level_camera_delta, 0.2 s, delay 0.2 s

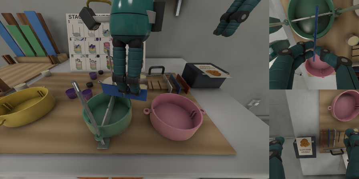R 248 8 209, 0 100 0, -100 0 0, 126, tips 0 -75 146, 12 74 147, -12 74 147. L -3 113 158, -1 100 -7, 27 7 96, 0, tips 0 9 144, 12 -7 146, -12 -7 146. Base. Head 0 37. Camera 232, 0 60 80, 100 0 0

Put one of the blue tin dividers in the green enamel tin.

R500500500 L459514500500473501500t500490495i500508496m500508497 B500500500
